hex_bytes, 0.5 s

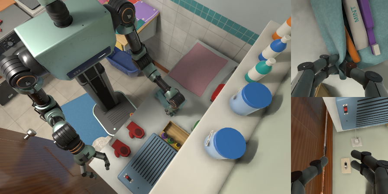R -203 821 -33, 50 64 -58, 76 0 65, 45, tips 0 -32 145, 12 31 146, -12 30 146. L 187 1156 344, 0 100 0, 93 0 36, 0, tips 0 7 143, 12 -9 145, -12 -9 144. Base. Camera 2033, 0 93 37, 100 0 0

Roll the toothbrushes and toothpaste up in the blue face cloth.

7FE804804800800800A3E80080080080080080080080080082087F6E880981F730FFF800800800800800800800800800800800800
